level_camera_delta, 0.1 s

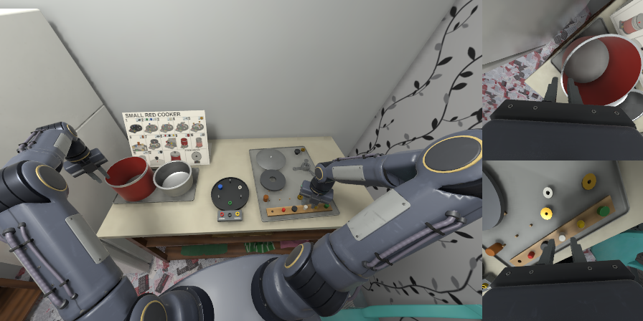R 292 641 334, 0 100 0, 92 0 -40, 30. L -574 540 399, 0 100 -1, 67 0 74, 18. Base. Head -14 47. Camera 1505, 0 74 68, 100 0 0

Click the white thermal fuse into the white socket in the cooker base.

R499510501 L500500500 B500500500
